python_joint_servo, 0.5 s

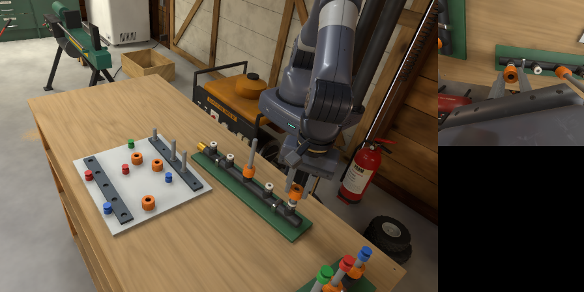R joints -40 47 72 0 61 -169, 463 339 111, -1 0 -100, 48 -88 0, 28. Torso joints 521. Base. Camera 928 588 577, -53 -60 -60, -79 60 10
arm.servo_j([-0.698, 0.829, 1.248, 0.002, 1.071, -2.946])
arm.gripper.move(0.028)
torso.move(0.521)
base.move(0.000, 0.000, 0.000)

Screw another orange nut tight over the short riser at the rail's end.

arm.servo_j([-0.699, 0.825, 1.246, 0.000, 1.079, -2.944])
arm.gripper.move(0.000)
